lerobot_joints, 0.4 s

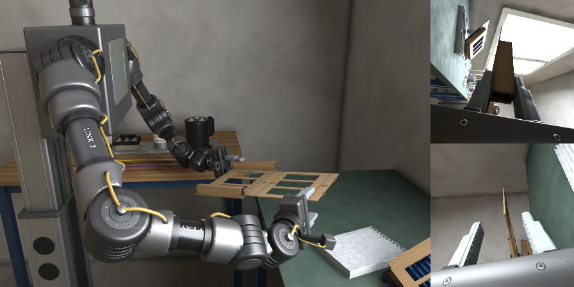R joints 25 49 -39 79 -15 37 125, 610 -299 177, 60 80 0, 14 -10 -99, 56. L joints 19 37 -71 96 27 18 -56, 492 85 130, 65 -74 17, -14 10 99, 29. Torso joints 844. Base. Camera 339 -1095 602, 5 95 -31, 100 -6 -2
{"right_j1.pos": 24.7, "right_j2.pos": 48.8, "right_j3.pos": -39.4, "right_j4.pos": 78.8, "right_j5.pos": -15.1, "right_j6.pos": 37.0, "right_j7.pos": 125.1, "right_grip.pos": 51, "left_j1.pos": 18.7, "left_j2.pos": 36.6, "left_j3.pos": -71.5, "left_j4.pos": 96.5, "left_j5.pos": 27.2, "left_j6.pos": 18.0, "left_j7.pos": -55.6, "left_grip.pos": 26, "t1.pos": 843.7, "forward.pos": 0.0, "left.pos": 0.0, "turn_left.pos": 0.0}

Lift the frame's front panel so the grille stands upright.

{"right_j1.pos": 28.7, "right_j2.pos": 44.8, "right_j3.pos": -41.2, "right_j4.pos": 76.3, "right_j5.pos": -16.6, "right_j6.pos": 34.5, "right_j7.pos": 123.8, "right_grip.pos": 27, "left_j1.pos": 18.6, "left_j2.pos": 36.6, "left_j3.pos": -71.5, "left_j4.pos": 96.5, "left_j5.pos": 27.3, "left_j6.pos": 18.0, "left_j7.pos": -55.6, "left_grip.pos": 0, "t1.pos": 843.7, "forward.pos": -0.1, "left.pos": 0.0, "turn_left.pos": 0.0}
